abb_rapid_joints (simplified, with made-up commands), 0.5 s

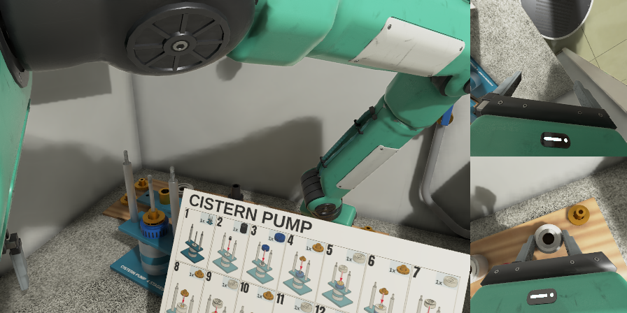R joints 42 75 -101 84 16 -38 -56, 418 -691 817, 33 -47 -82, -81 -58 0, 56. L joints 13 10 -54 116 18 -115 61, 347 3 942, 0 0 -100, 0 100 0, 110. Torso joints 836. Base. Camera -203 -198 1402, 83 -32 -46, -36 -93 0
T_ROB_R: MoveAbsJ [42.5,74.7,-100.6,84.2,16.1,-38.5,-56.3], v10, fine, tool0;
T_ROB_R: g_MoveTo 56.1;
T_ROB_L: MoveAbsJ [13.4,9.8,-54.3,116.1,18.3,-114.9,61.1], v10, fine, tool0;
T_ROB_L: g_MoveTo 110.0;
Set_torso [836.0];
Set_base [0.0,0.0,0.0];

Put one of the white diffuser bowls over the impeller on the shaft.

T_ROB_R: MoveAbsJ [46.3,80.8,-98.7,95.1,20.2,-44.5,-62.4], v150, fine, tool0;
T_ROB_R: g_MoveTo 46.4;
Set_base [0.0,-0.1,0.0];
